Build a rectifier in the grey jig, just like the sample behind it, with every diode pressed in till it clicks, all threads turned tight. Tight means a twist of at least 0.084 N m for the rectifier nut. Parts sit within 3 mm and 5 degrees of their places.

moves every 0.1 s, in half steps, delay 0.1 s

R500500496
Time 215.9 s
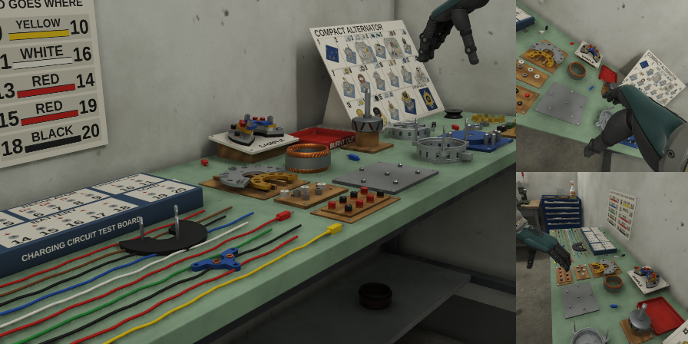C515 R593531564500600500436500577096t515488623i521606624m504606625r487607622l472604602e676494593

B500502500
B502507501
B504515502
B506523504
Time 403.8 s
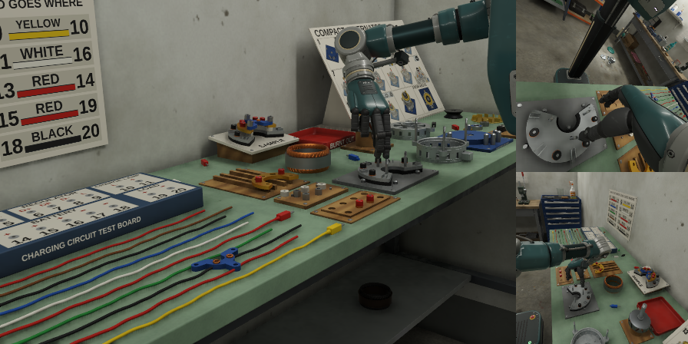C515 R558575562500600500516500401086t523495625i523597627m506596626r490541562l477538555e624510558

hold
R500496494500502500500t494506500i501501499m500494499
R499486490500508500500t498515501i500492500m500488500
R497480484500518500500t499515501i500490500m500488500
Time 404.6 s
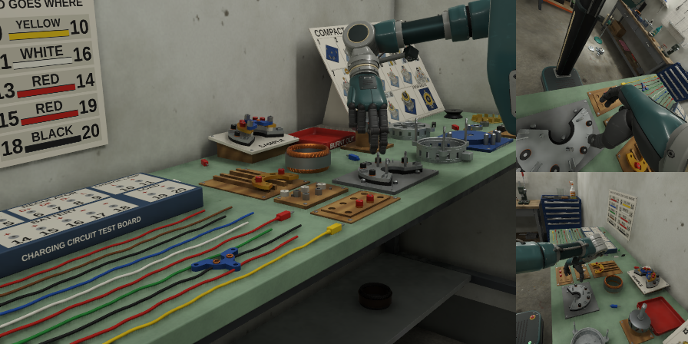C515 R557572557500600500492500400065t515508625i523591626m506586625r490540566l479538559e630510558

R492498464502548500500t500510500i500489500m500488500
R492498464502550500500t500509500i500488500m500488500
R494498464500550502500t500509500i500488500m500495500
R494500466500548502500t500505500i500489500m500495500
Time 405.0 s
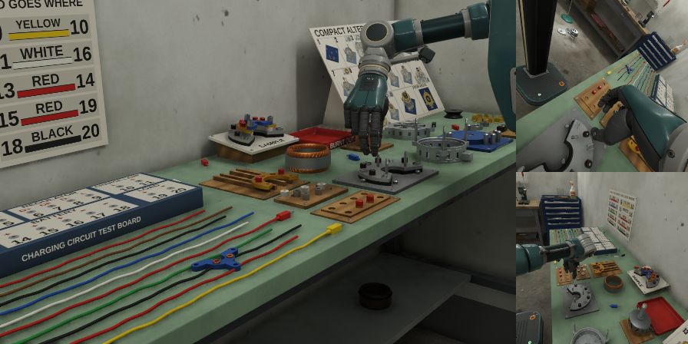C515 R555572550501600500454501411035t515522625i523574626m506569625r490540566l479538559e642508556

R494500466500548500500t500504500i500494500
R494500464500548500500t500502499i500498499m500498499
R494498464500550500500t501513497i499494498m500494498r500500498l500501499
R494498466500550500500t500501500i500499500m501500500r501500500l500501500e528488493
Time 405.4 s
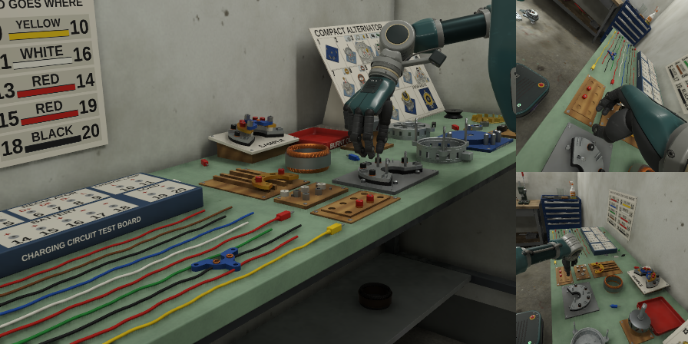C515 R554572543500600500426500433024t515527624i523566625m506566625r490540566l479539559e649508554

R494500466500550500500t501508498i500495499m500496499r500500499l500501499
R492500466500548500500t499495501i501502501m500502501r500500501l500500501
R492500464500548500500
R494502466500550500500
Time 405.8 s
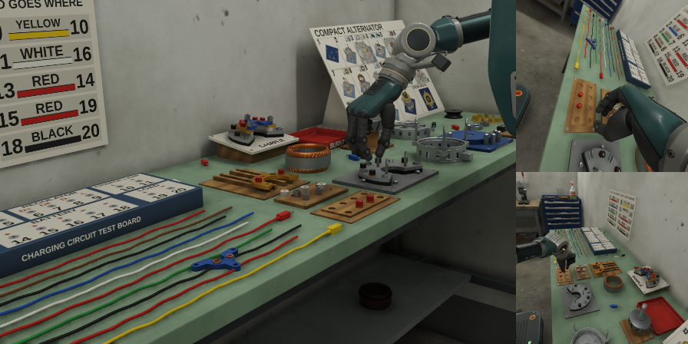C515 R552572536501600500407501464017t515532623i524563625m506564624r490540566l478539559e653506553

R494504470500550500500
R495506472500550500500
R495508474500550500500
R495516476502544500500
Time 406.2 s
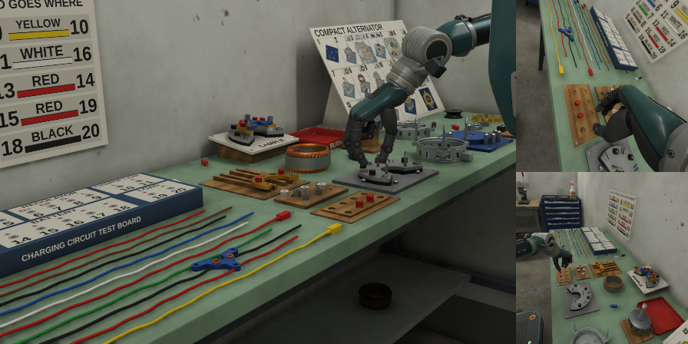C515 R551573530501600500400501499022t515528624i524565625m506565625r490540566l478539560e652508553

R495530474502532500500
R495540476500518500500
R497540484
R500532492e494508502
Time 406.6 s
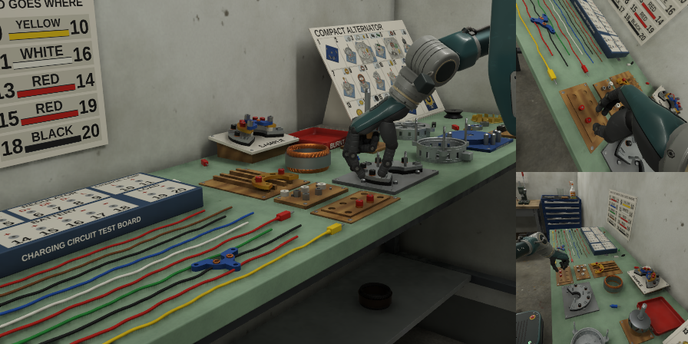C515 R550580526501600500402501519022t515528624i524565625m506565625r490540566l478539560e647512555

R500516496
hold
hold
R500510496
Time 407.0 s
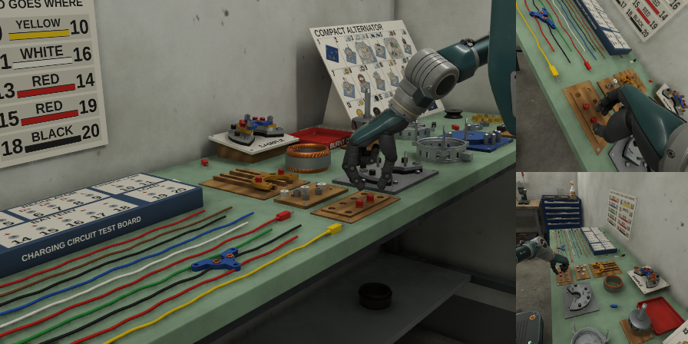C515 R550583526501600500402501519022t515528624i524565625m506565625r490540566l478539560e646512555

R500522494
R500526494
R500522496
R500514498
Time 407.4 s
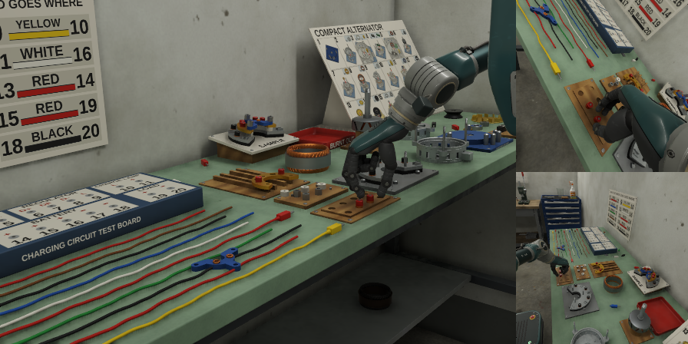C515 R550588525501600500402501519022t515528624i524565625m506565625r490540566l478539560e645515555

hold
hold
Rt500503500i500497500m500498500
Rt500505500i500495500m500496500
Ri500495500m500496500
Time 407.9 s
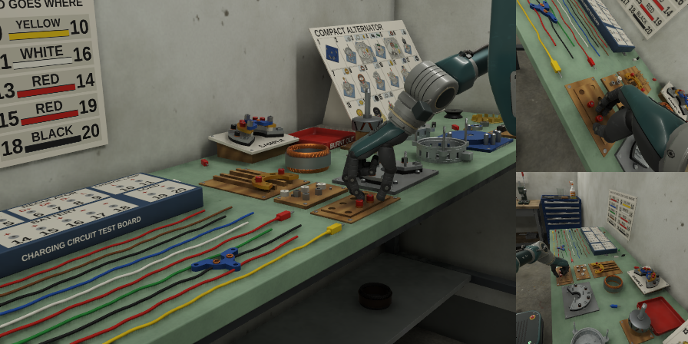C515 R550589525501600500402501519017t515531624i524562625m506563625r490540566l478539560e645515555

Rt500504500i500495500m500496500
Rt500503500i500495500m500496500
Rt500503500i500494500m500496500
Rt500504500i500494500m500495500
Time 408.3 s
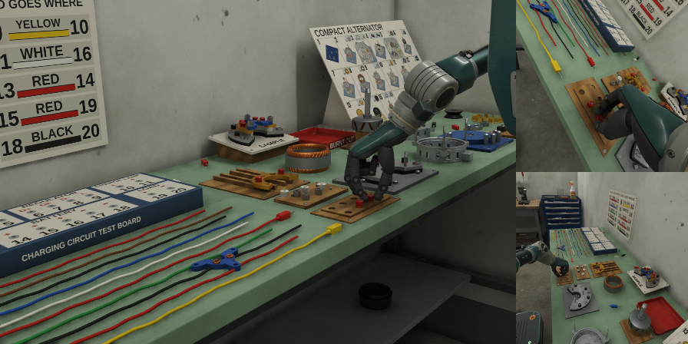C515 R550588525501600500402501519008t515534624i524556626m506559625r490540566l478539560e645515555

Rt500499500m500499500
Rt500504499i499498499m500498499r500500499l501500499
Rt501509497i499498498m500497498r500500497l501500497
Rt501511497m500496498
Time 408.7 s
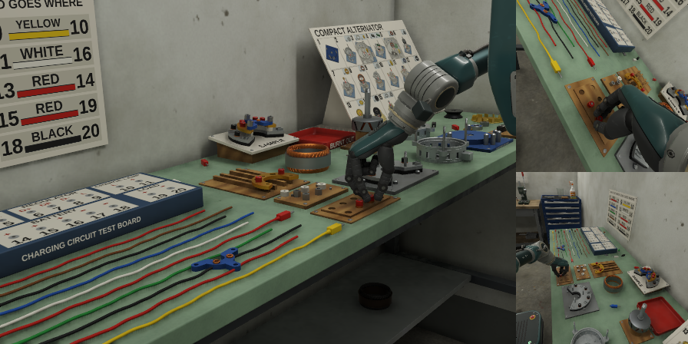C515 R550588525501600500402501519006t515535624i524554625m506558625r490540565l479539559e645515555

Rt501508498m500497499r500500497l501500497
Ri499496499m500495498r500500497l501500498
Rt500507498l500500498
Rr500500497l500500498
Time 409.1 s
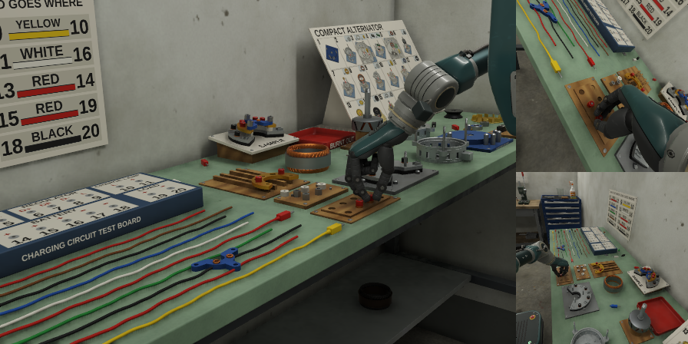C515 R550588525501600500402501519005t515536624i524554625m506558626r490540562l479539556e645515555

R502496496l500500498
R500482496t500508498r500501497l500501498
R496464500l500501498
R479452511500504500500r500501498
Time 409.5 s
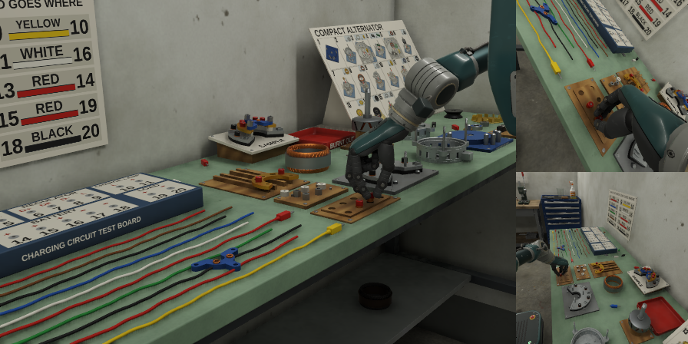C515 R550585525501600500402501519005t515536624i524553625m506558626r490541558l479540553e645513555

R455450524500506500500
R432468538502508500500i499497499r499501499l500501499e447484513
R416488548502510500500e431486514
R411498553500512500500
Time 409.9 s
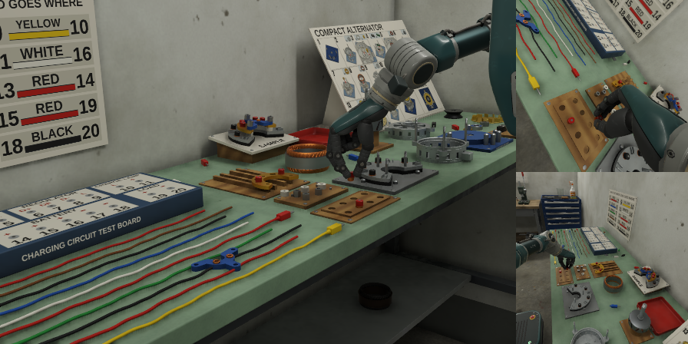C515 R537578533501600500403501525005t515536624i524554625m506558626r490542557l478541552e635510558

R409498553500512502500t500509497m500494497r500501499l500501499
R410500551500512502500t500510496i499496498
R410500551502512500500i499495498m499493497r500501499
R411498553502512500500m499493497e420502494
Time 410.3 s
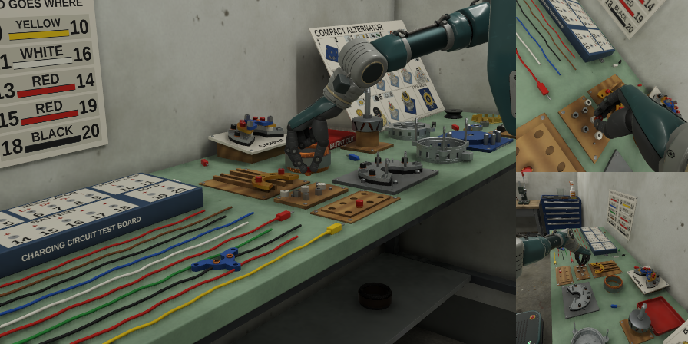C515 R517578545501600499406501533004t515536624i524553625m506558625r490543556l478542551e618511558

R413500553502512502500i499496499e425498492
R418502548502510502500e427502488
R430506540502510502500e435508485
R455514524
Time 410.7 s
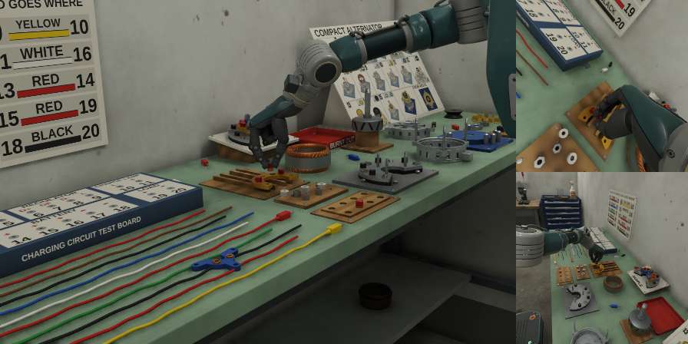C515 R501578555501600500408501539004t515537624i524553625m506558625r490543556l478542551e606511557

R481526511
R496518502
R500506498500500500500
hold
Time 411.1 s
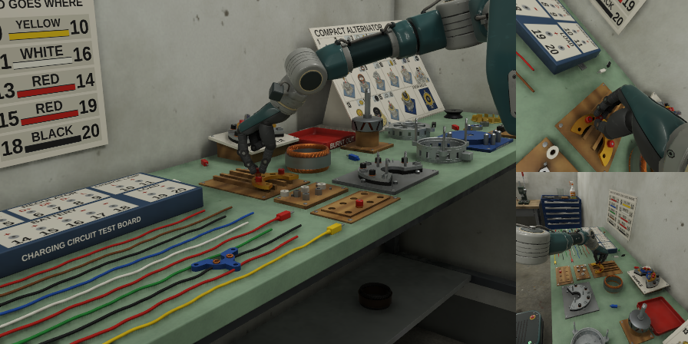C515 R497582558500600500409500541004t515537624i524553625m506558625r490543556l478542551e600513555

hold
R500504498
R500508500
R502508500
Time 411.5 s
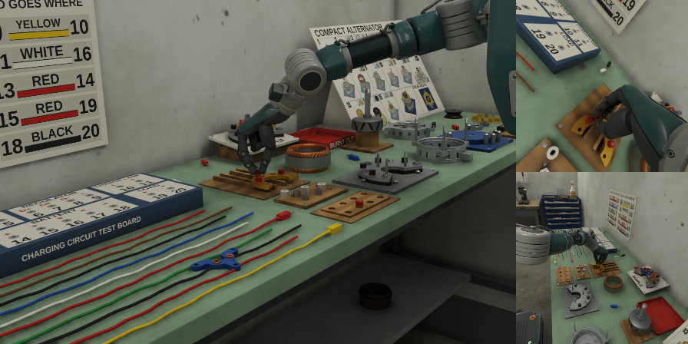C515 R497583558500600500409500541004t515537624i524553625m506558625r490543556l478542551e599514555

R502506498
hold
R500502496
hold
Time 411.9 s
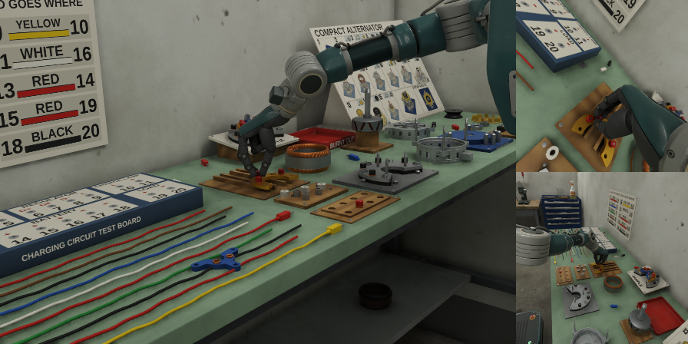C515 R497584558500600500409500541004t515536624i524553625m506558625r490543556l478542551e599514555

R498500494
R500500494
R500502494
hold
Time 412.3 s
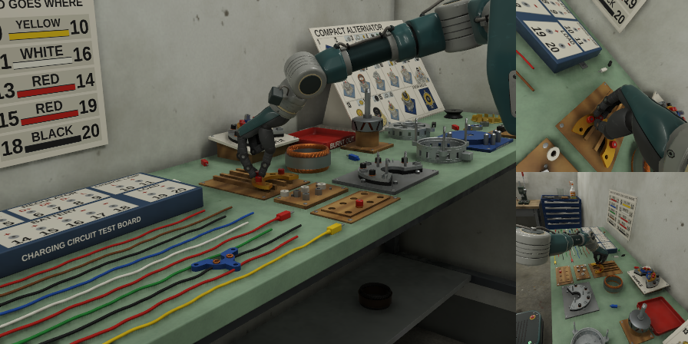C515 R497584558500600500409500541004t515536624i524553625m506558625r490543556l478542551e599514555

Rt500507498i499497499m500495498
Rt500502499i500499499m500498499
Rt500499500i500501500m500501500
Rt500499500
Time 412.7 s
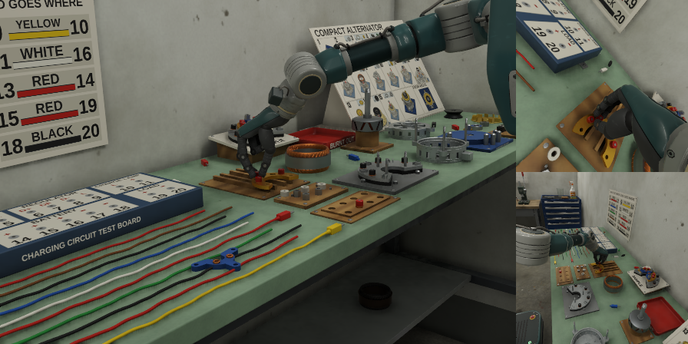C515 R496584558500600500409500541006t515535624i524554625m506558625r490543556l478542551e599514555

Rt500498500i500502500m500502500
Rt500498500i500503500m500502500
Rt500494500i500508500m500506500r500499501l500499501
Rt500495500i500509500r500497503l501497503
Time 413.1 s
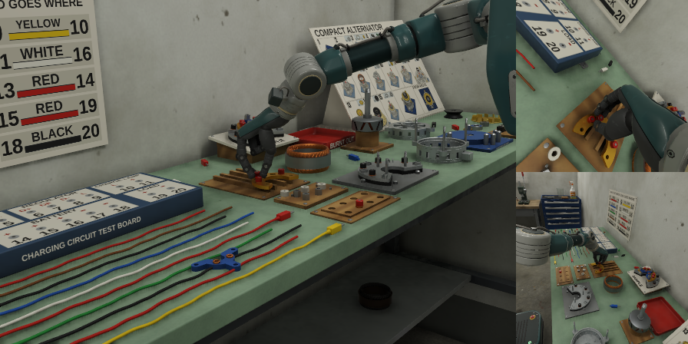C515 R497585558500600500409500541012t515532624i524558625m506562625r490542556l478542551e599514555

Rt500497500m500502500r500498506l501497504
Rr500499504l501499505
Rr500500503l500500504
Rt500500501r500500502
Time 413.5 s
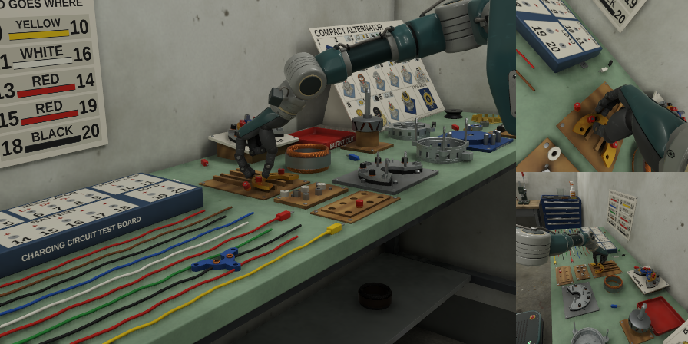C515 R497585558500600500409500541020t515529624i524564625m506564625r490540561l479539556e599514555

Rr500500502l500500502
Rr500500502
Rr500500502l501500502
Rr500500502
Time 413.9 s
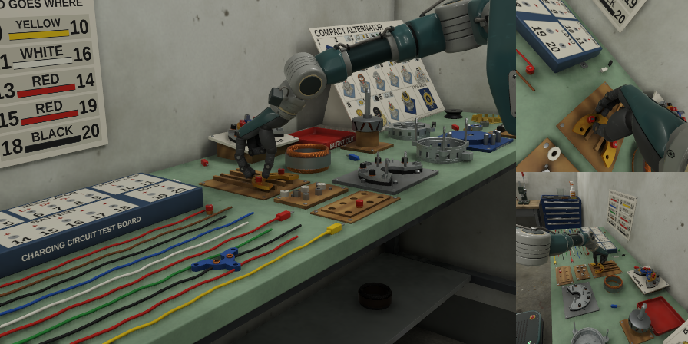C515 R497585558500600500409500541020t515529625i524564625m506564625r490540564l478539558e599514555

Rr500500502
hold
hold
R500490496
R500482496
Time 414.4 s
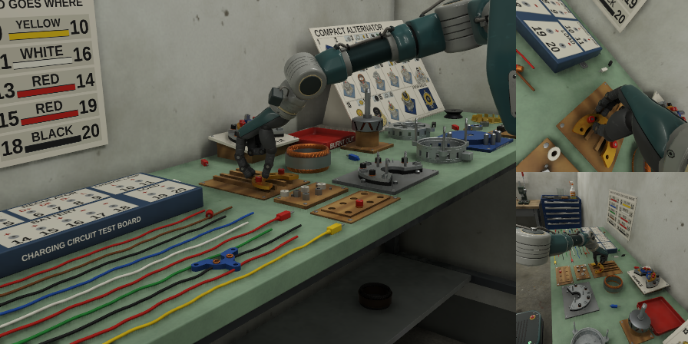C515 R497584558500600500409500541020t515529625i524564625m506564625r490540566l479539559e599514555

R502478498
R502482498
R500488498
hold
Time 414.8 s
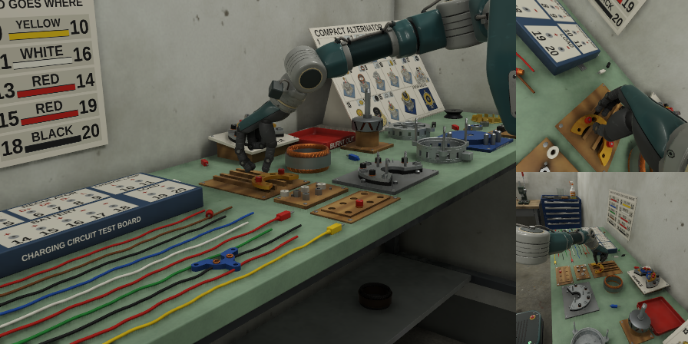C515 R497581558500600500409500541020t515529625i524564625m506564625r490540566l479539559e600513555

hold
hold
Rt500499500i500502501
Rt500490502i499512503m500492494
Rt500476502i497527502m499482477
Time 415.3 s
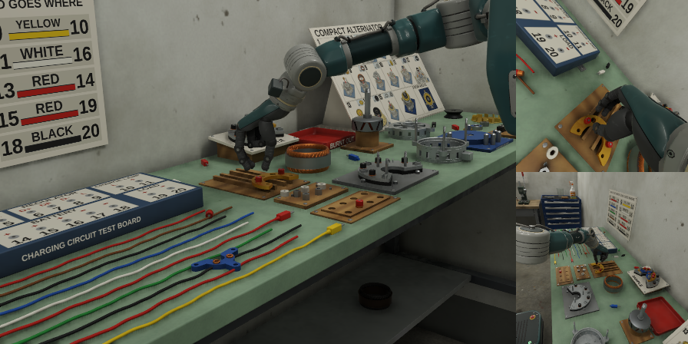C515 R497580558500600500409500541021t515529625i524566626m506564625r490540566l479539559e600513555

Rt500465499i494534498m500481461
Rt500469497i494528496m500489459
Rt500480496i494515496m501497477
Rm501499491
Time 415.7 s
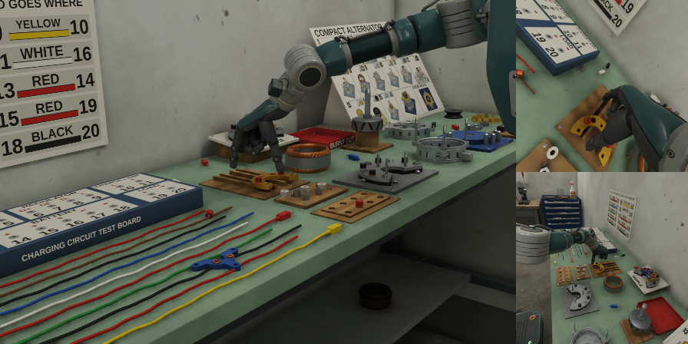C515 R497581558500600500409500541068t515490624i517604624m506543579r490540566l479539559e600513555

Rm500501496
hold
R500498496
R500484496
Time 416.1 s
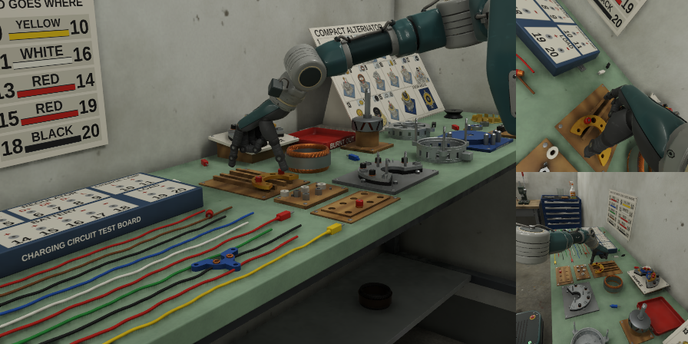C515 R497581558500600500409500541072t515487623i515605624m506544575r490540566l479539559e600513555

R500464496
R500444496
R498432492t501502501i500494502e500464502
R493434482504498500500t500507502i499487502
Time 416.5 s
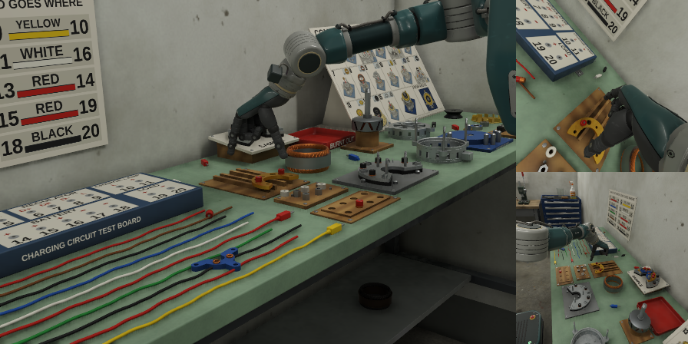C515 R496572557500600500409500541072t515487623i515605624m506544575r490540566l479539559e600510555

R486442469510494497500t500512501i499484501
R480460453520490495500t500513501i500488500
R473474441528486495500t500510500i500491499
R471488433532482492500i500489500
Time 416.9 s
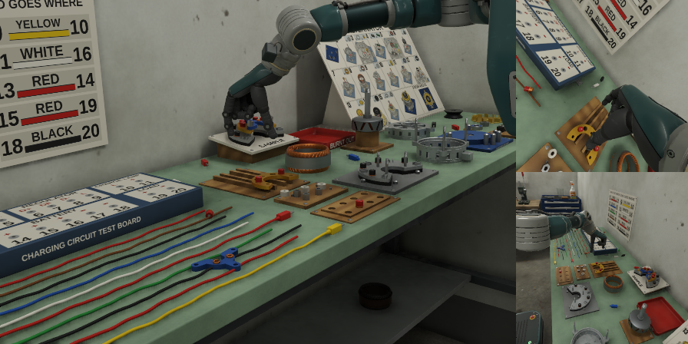C515 R492561549502599513406498535048t515503626i515587625m506544575r490540566l479539559e594502554

R468494428532482492500t500504498i500488500e439480473
R466500426532482492500t500508499i500488500e434480467
R466502424532482492500t500511500i500488500
R468502426530482492500t500512500i500495500
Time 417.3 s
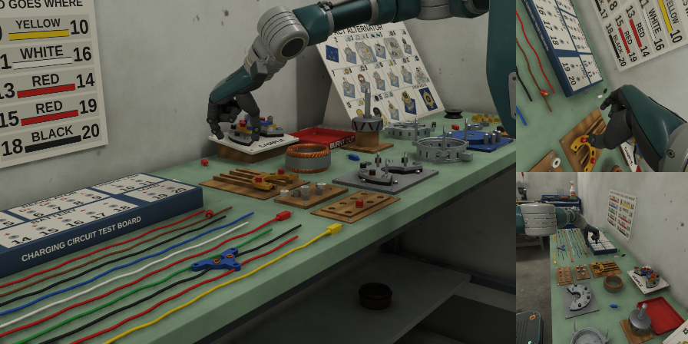C515 R485561535505593536402497521033t515510624i515572625m506544574r490540566l479539559e581498547

R468500426530482494500t500511500i500495500
R468506430532482494500t500510500i500496500
R471512433532482492500t500510500e435496447
R477524443528484495500t501507499i501490498m500500499e443504451
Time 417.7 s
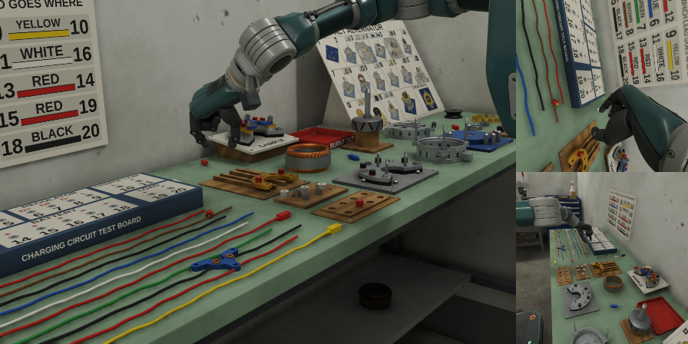C515 R478562521503583556400499508017t515523624i515567626m506544574r490540566l479539559e567497537

R482536453520488497500t500499500i500499500m501500500e456512458
R488550469510494497500t500502500e468528470
R493556482t501513497i501489497m500500499r500500499l500500499
R498560492t500500501i500501500m499500500r500500501l500499500
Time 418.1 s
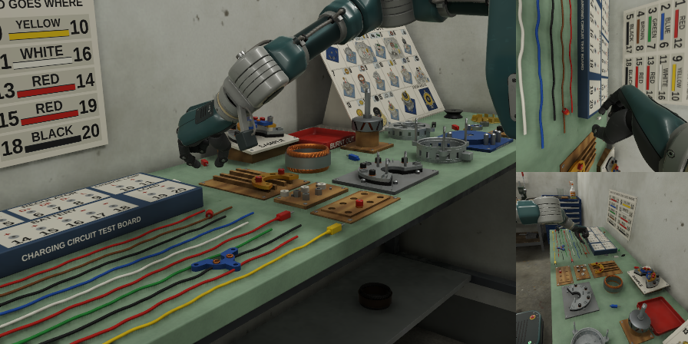C515 R475570514502577564400500502013t515526624i515565625m507544574r490540566l479539559e561500531

R502560496t500499501
R502554496m500500501r500500501l500500501
R502544498
R502526498
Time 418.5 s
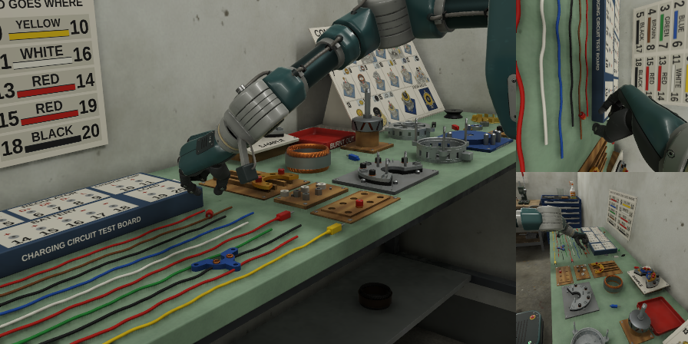C515 R475583514502577564400501502012t515528625i516565625m506544574r490540566l478539560e559510529

hold
hold
hold
R500510498e496502494
R502522496
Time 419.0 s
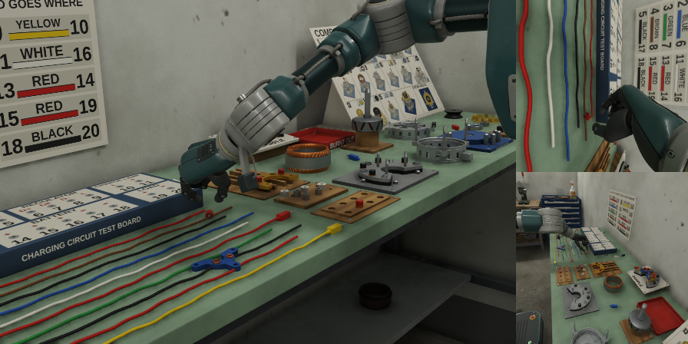C515 R475584514501577564400500502012t515528625i516565625m506544575r490540566l478539560e558511529

R502524494
R500520496
R500518498
R502516498
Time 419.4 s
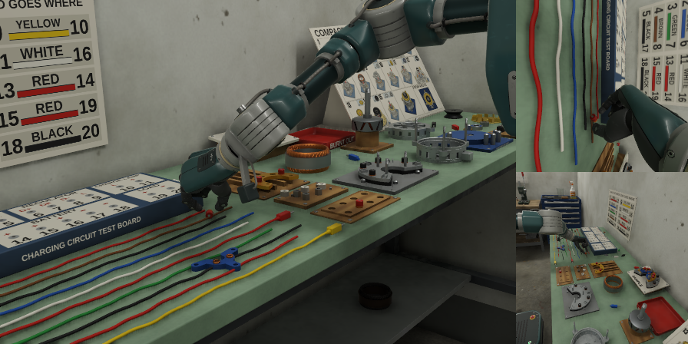C515 R475589514502577564400500502012t515528625i516565625m506544575r490540566l478539560e558514527

R502508498
hold
hold
Rt500504500i500498500
Rt500507500i500496500
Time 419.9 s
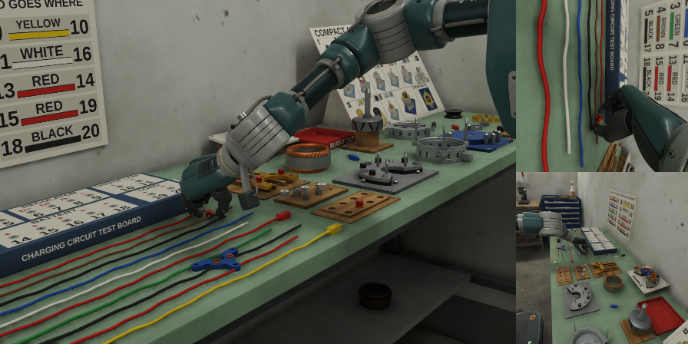C515 R475591514502577564400500502012t515528625i516565625m506544575r490540566l478539560e558514527

Ri500496500
Rt500506500i500495500
Rt500505500i500495500
Ri500497500
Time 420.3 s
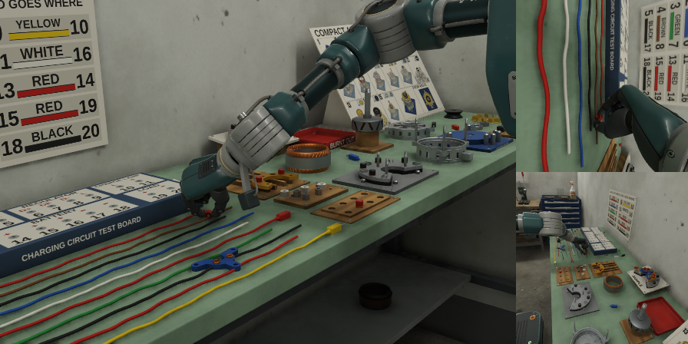C515 R475591514502577564400500502003t515535625i516561626m506544575r490540566l478539560e558514527

R500500498t500505498i500496498m500500499r500500499l501500499
Rt501509497i502492497m500500497r500500497l501500497
hold
Rt501509497i501491497m500500497r500500497l501500497
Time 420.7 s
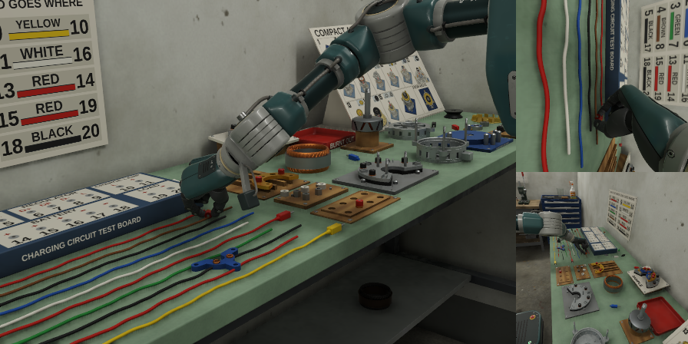C515 R475591514502577564400500502001t515536625i516560625m506544573r490540565l479539558e558515527

Rm500500497r500500497l501500497
Rm500500497r500500497
Rm500500497r500500497l500500498
R502496498m500500497r500500497l500500498
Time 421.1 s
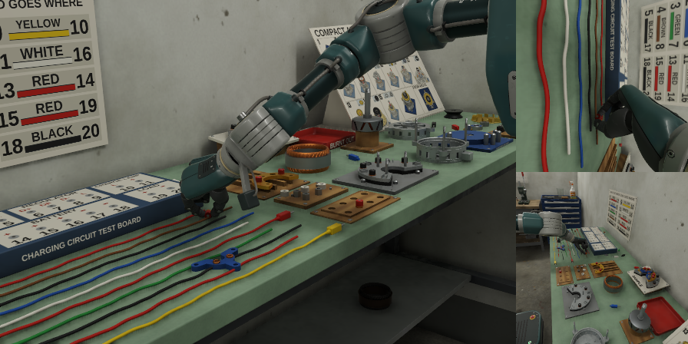C515 R475591514502577564400500502000t515536624i516560625m506544569r490540561l479539555e558515527

R502482498
R502466500m500500497r500501497l500501498
R506462504488500501500
R512468509472500499500m500500497e532474538
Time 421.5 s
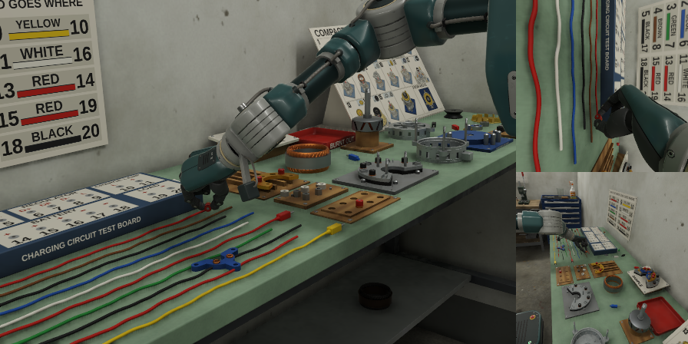C515 R475586514501579561400500502001t515536624i516560625m506544566r490540557l479540552e559511530

R519478515458498498500
R521486517452498498500m500501498r499501499l500501499
R523492517448500499500
R523494517446500499500
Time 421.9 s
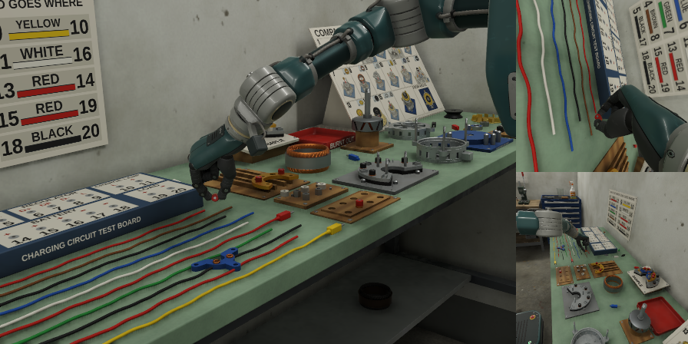C515 R480583517502595532400502501001t515536624i516560625m507545563r490541557l478541551e571509541

R521496517446498501500r500502499l500501500
R521496517448498501500
R521498517448500499500
R521498517448500499500
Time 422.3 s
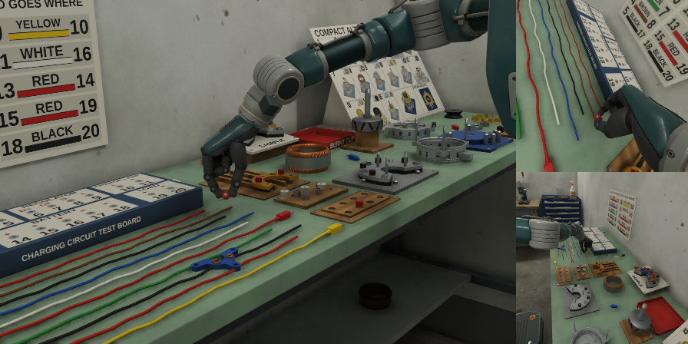C515 R484583519502600494400502499001t515536624i516560625m507545563r490543556l478542551e584513549

R521498517448500499500
R521500515448498499500
R521500515448498501500
R521502515448498501500
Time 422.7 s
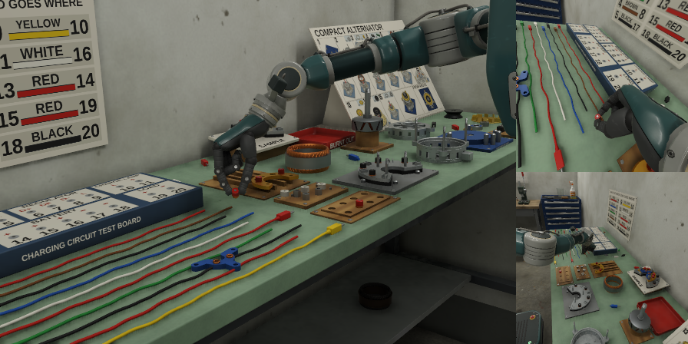C515 R488582522502590457400501498001t515536624i516560625m507545563r490543556l478542551e592524551

R521508513450498501500
R518516509456498500500
R510524503474500499500e497536484
R504528498e493516490
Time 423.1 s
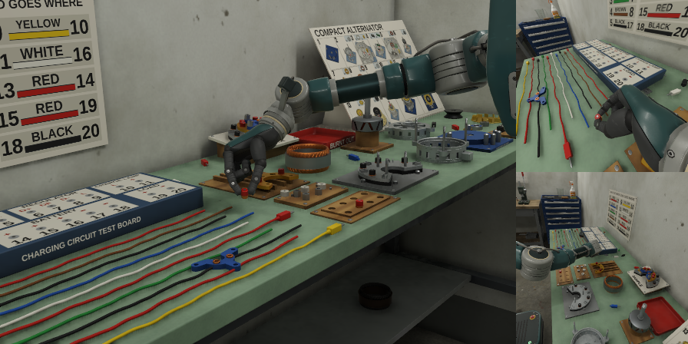C515 R492585524502573432400500497001t515536624i516560625m507545563r490543556l478542551e595536548

R502518496
hold
hold
R500500496
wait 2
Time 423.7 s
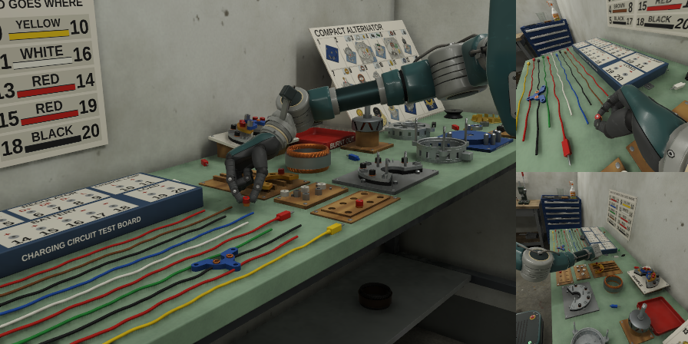C515 R492587524502573432400500497001t515536624i516560625m507545563r490543556l478542551e595536547

hold
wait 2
R500504496
R500510496
R502514496
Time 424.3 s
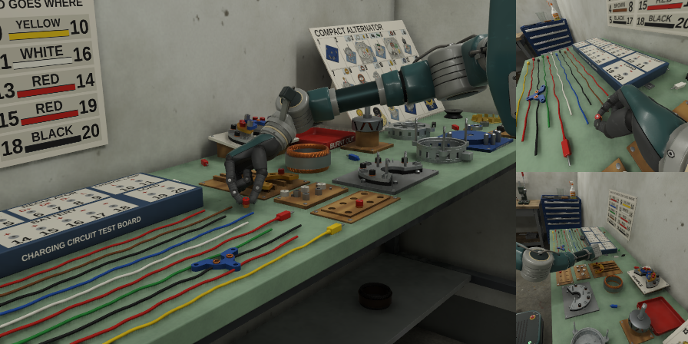C515 R492589524502573432400500497001t515536624i516560625m507545563r490543556l478542551e594537547

R502512498
R500508500
R500502500
hold
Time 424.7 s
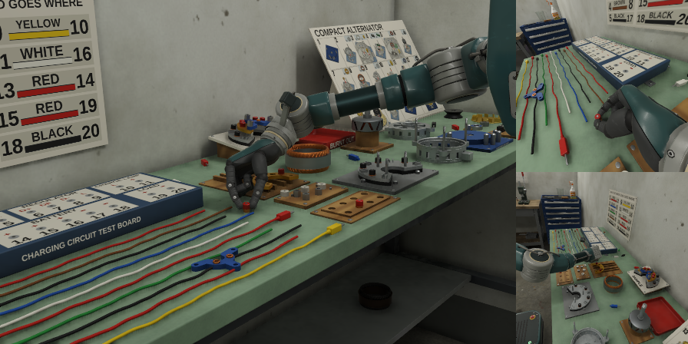C515 R492590524502573432400500497001t515536624i516559625m507545563r490543556l478542551e594538546

Rt501506498i501493498
R500502498t500502499i500498499
Rt500499500i500501500
Rt500499500
